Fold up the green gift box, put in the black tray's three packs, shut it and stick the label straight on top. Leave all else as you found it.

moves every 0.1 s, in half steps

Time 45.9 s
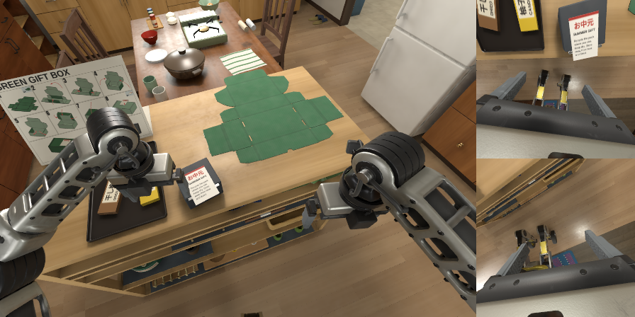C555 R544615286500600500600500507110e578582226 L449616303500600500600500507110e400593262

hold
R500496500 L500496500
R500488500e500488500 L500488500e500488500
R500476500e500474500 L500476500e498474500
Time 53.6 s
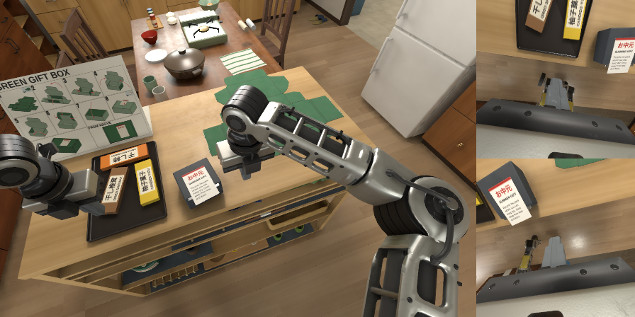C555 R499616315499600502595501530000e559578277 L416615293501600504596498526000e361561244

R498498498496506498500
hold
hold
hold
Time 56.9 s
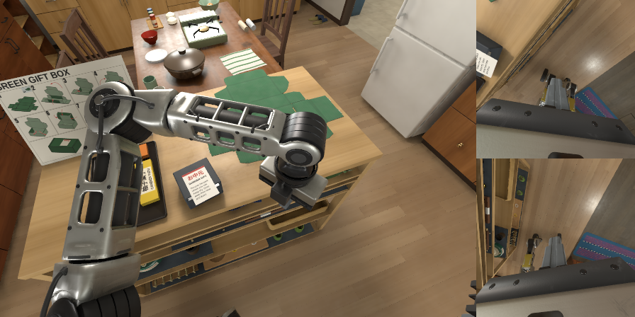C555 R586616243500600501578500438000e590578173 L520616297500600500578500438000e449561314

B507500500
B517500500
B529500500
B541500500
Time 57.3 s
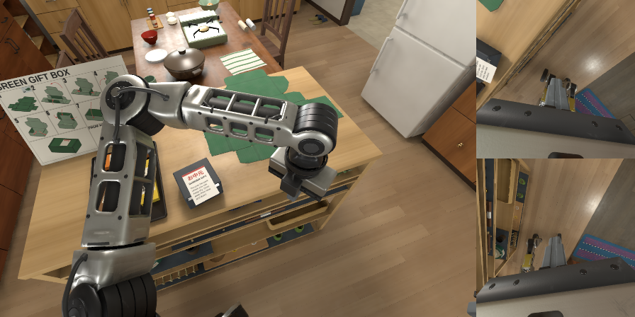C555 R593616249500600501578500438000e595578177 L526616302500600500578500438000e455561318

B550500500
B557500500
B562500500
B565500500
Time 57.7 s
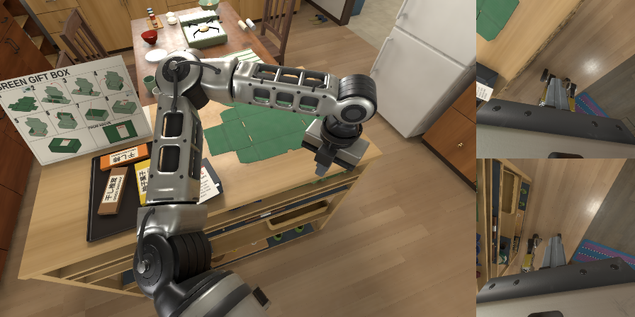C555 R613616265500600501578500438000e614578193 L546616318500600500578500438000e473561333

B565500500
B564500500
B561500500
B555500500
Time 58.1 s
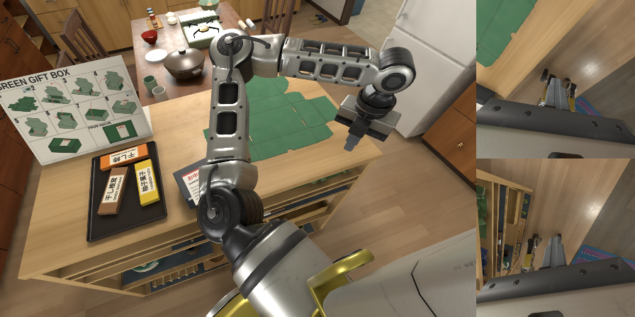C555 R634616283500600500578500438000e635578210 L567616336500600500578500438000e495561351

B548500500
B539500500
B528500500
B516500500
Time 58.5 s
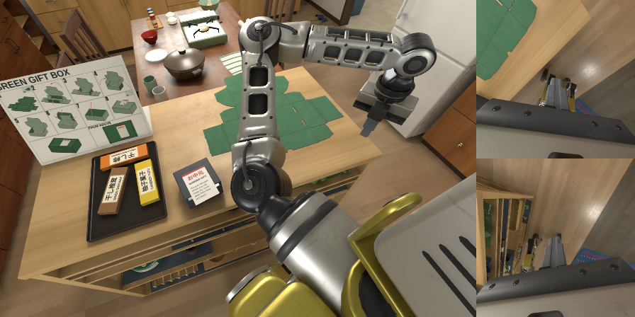C555 R646616293500600500578500438000e649578222 L579616346500600500578500438000e508561362

hold
hold
hold
hold
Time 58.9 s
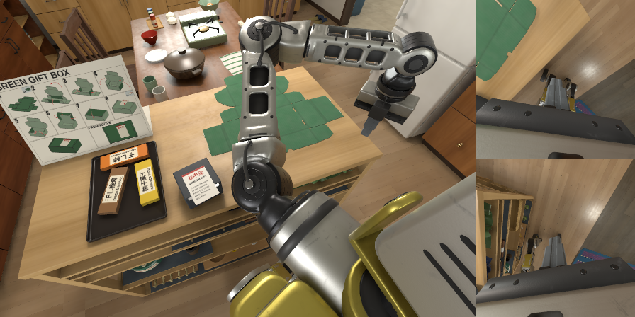C555 R646616293500600501578500438000e650578222 L579616346500600500578500438000e509561363

hold
B500500501
B501500507
B502500518
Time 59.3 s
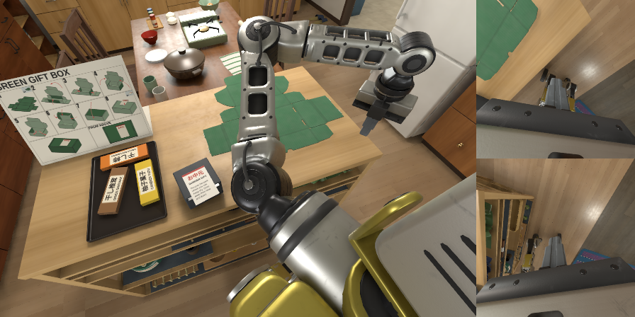C555 R645616294500600501579500439000e650578223 L578616346500600500579500439000e508561363

B503500530
R498500502 B504500540
R498500502 L498500500 B506500549
B507500558
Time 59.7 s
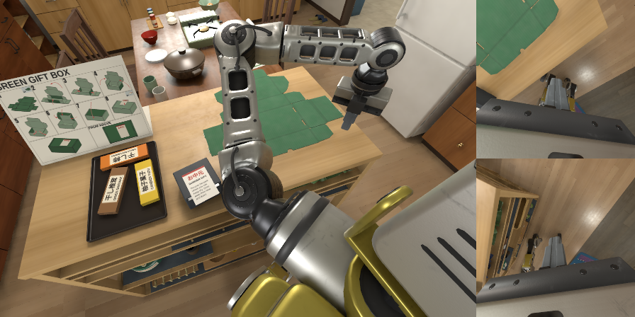C555 R639616310500600501586500450000e653578238 L566616353500600500586500449000e496561360

R500500502 L498500502 B507501565
B507501571
B508501575
R498500500 B509500578
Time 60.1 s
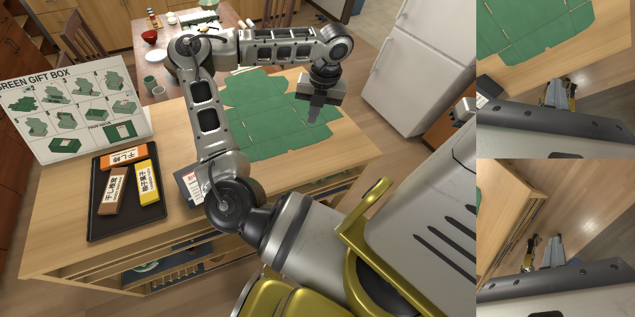C555 R624616334500600500595500470000e653578266 L543616360500600500595500469000e474561352

B509500579
B508501578
R500500500 B508501576
B508501572
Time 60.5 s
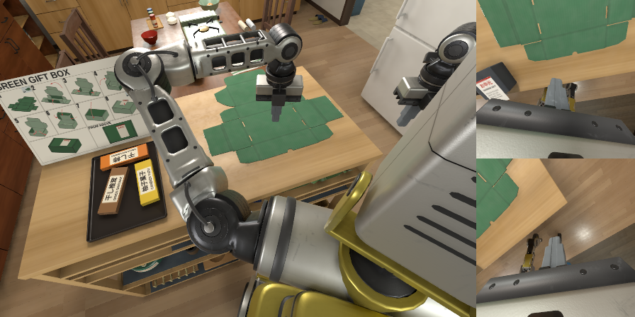C555 R603616356500600500600500493000e647578296 L518616362500600500600500492000e453561338

B507500566
B506500558
B505500550
B504500541
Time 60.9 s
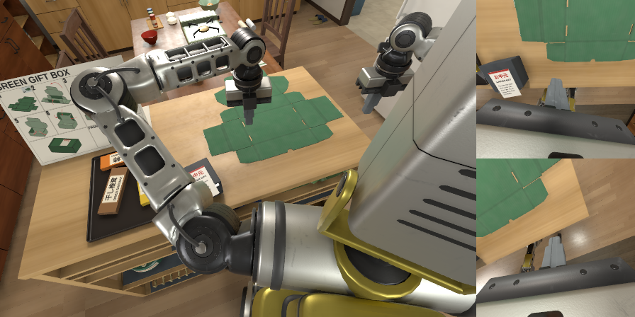C555 R585616368500600500600500509000e638578318 L500616360500600500600500509000e439561324

R502500500 B503500531
L502500500 B503500520
hold
R502500500
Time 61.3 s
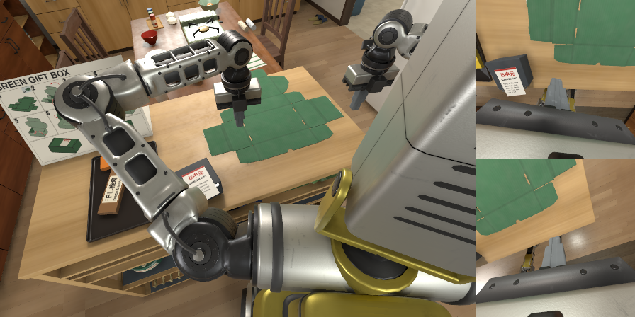C555 R579616371500600500599500514000e633578326 L495616359500600500599500514000e435561319

L502500500
hold
R500500500
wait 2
R503518514500498500500 L494524502500498500500
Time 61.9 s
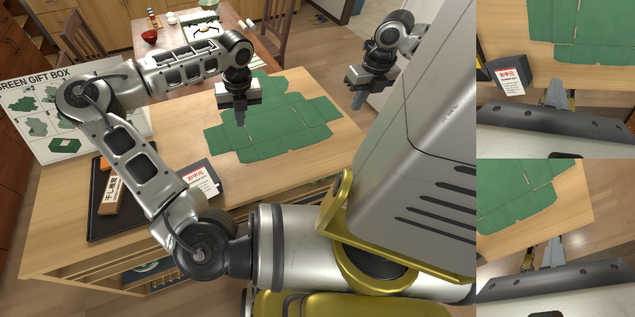C555 R580616370500600500599500514000e634578325 L496616359500600500599500514000e435561319

R506538530500496500500 L486550507500494500500
R509560544500492500500 L481578511500490500500
R511572553500490500500 L477594513500488500500
R511578557500490500500 L475602512500488500500e488538505
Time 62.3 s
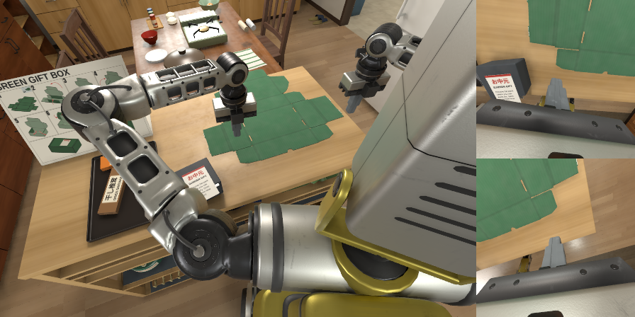C555 R582627379499600500598500519000e631583328 L492631361500600500598500520000e433568320

R511580557500492500500 L477602513500488500500e492534506
R511580555500492500500 L481602511500488500500e497538510
R511582553502490500500 L485602509500488500500e501538512
R509586546502490500500 L490586505500490500500
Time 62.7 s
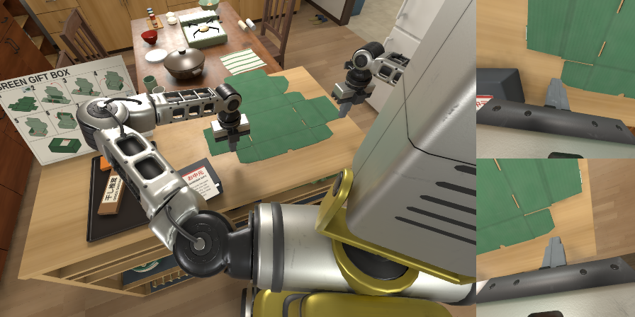C555 R584645391499600500597501526000e624591331 L487653363500600499596500529000e432576323

R506586536502490500500 L496564502502494500500
R503574522502492500500 L500546500
R500560508502494500500 L500532500
R500544502e494516500 L500516500
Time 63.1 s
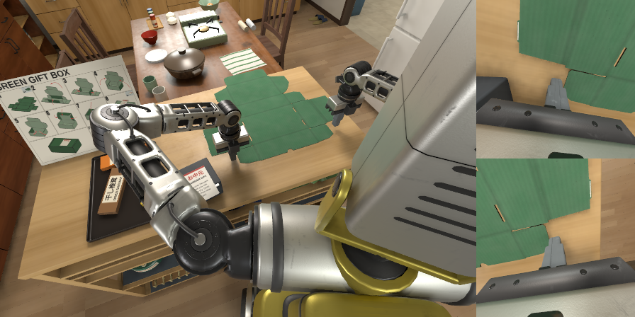C555 R585661396500600500595500532000e619599333 L487665363500600500595500532000e433581324

R500534500e496510500
R500518500 L500500500
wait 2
R500504500 L500504500
R500506500 L500506500
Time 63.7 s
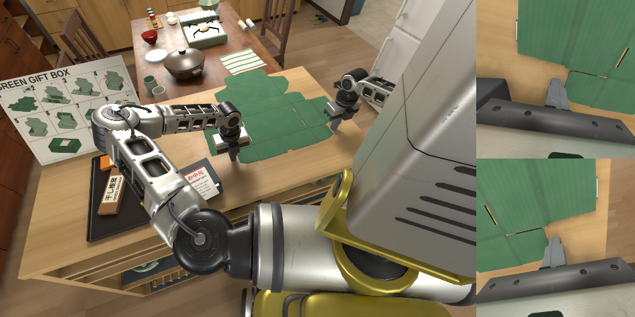C555 R585665396500600501595500532000e618601333 L487665363500600500595500532000e433581325

R500508500
hold
hold
R490506497 L510504503
R482504495 L518502507
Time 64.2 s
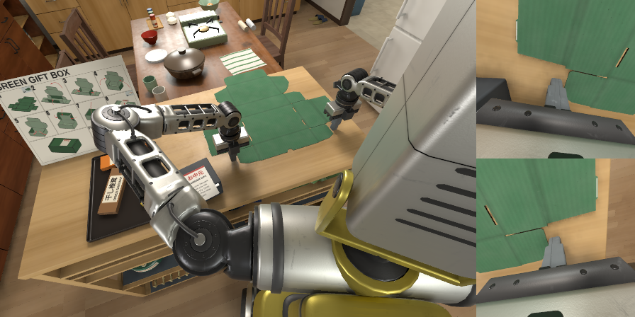C555 R585665396500600501595500532000e618601333 L487665363499600500595500532000e434581325

R480504495498500500500 L520502507
R486500497 L512500503
R486488497 L508488504
R484474495 L510474503500500498500
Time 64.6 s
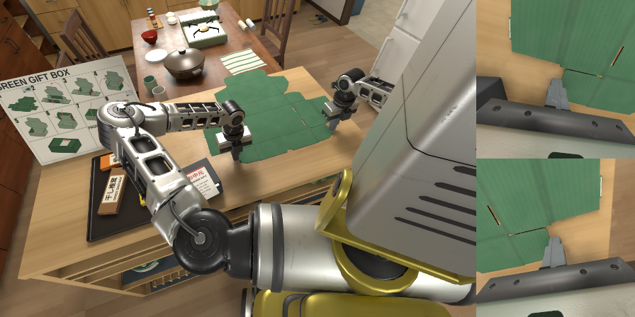C555 R583665396501600500595499531000e617600333 L489665364499600500595501532000e435581326

R482464495 L516462505
R478464493 L520462505
R471464492 L525462509e512476505
R471470492 L525468509e514480507
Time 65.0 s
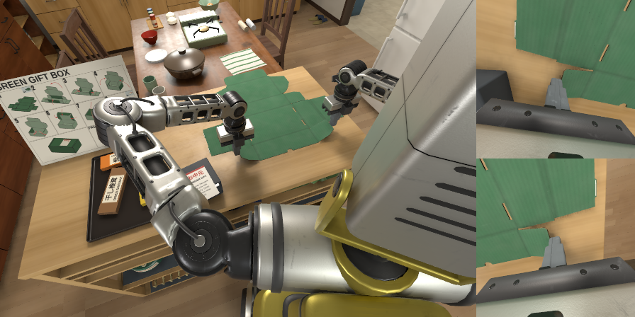C555 R581657395502600501595498531000e618597333 L491657364498600499595502532000e436577326

R488498497 L506496502
R510532505 L484530495
R518552507 L478552493
R512552505498498504500 L484552495502500496500
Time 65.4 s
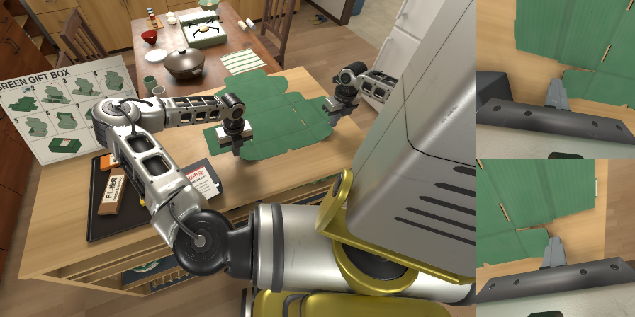C555 R583661396500600500595500532000e618599333 L489661364499600500595501532000e435579326

R496528498497500512500 L502528500503500488500
R483500491495500520500 L516500505507500482500
R489492479495502516500e525496490 L516492499505502486500
R494498464496504506500 L514496491504506492500
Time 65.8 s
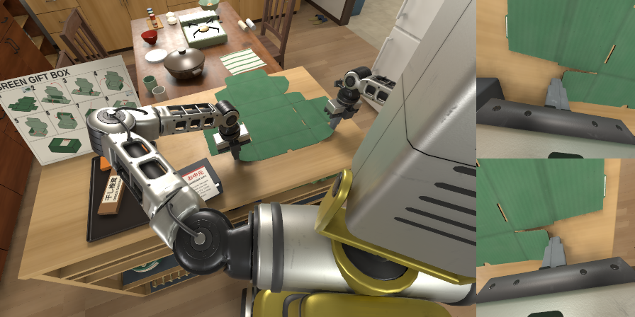C555 R582663394491600497595509531000e620601332 L490664364508600503595491531000e431582323

R499502448498508502500 L511498483502508496500
R500502436498510502500 L511498477500512498500
R502502430498512502500 L511498475500512498500
R502502428498512502500 L511500477502512498500
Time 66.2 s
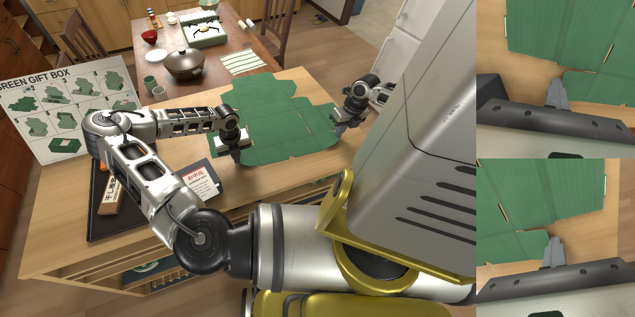C555 R585663383491600498597509523000e633601326 L491663359509600502597491524000e430582321

R502502428498512502500 L513500477502514498500
R502502430498512504500 L513500477500514498500
R500502430498512504500 L513500477500512498500
R500502432498512502500e540494466 L513500477500512498500
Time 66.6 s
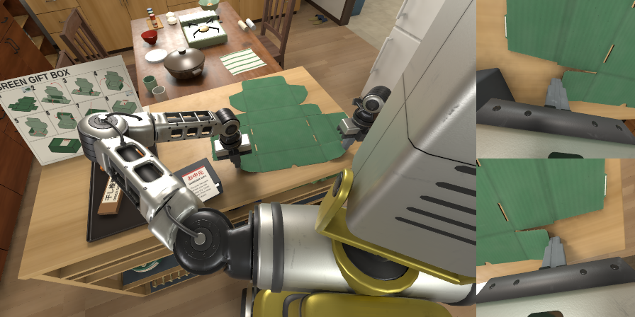C555 R588663368491600499599509514000e643601318 L491664354509600501599491515000e428582320

R500502430498512502500 L515500477500512498500e500494500
R500502430498512502500 L515500475500512498500e500492500
R500502432498512504500 L517500477500514496500
R498502432498512504500 L517500477500514496500
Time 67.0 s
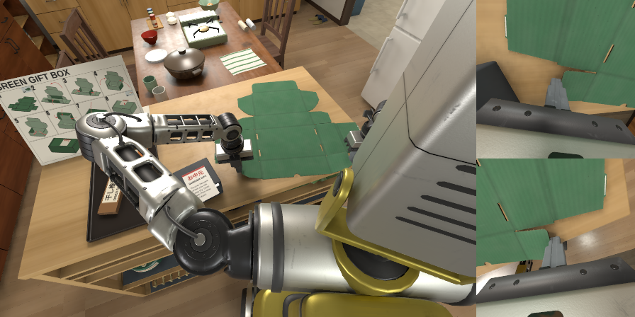C555 R590663354491600500599509505000e651600310 L493663349509600500599491505000e428581319

R498502432498512502500 L517500477500512498500
R498502434498512502500 L517500477500512498500
R497502444498510502500 L515500481500510498500
R494500458498508506500 L513500485500508494500
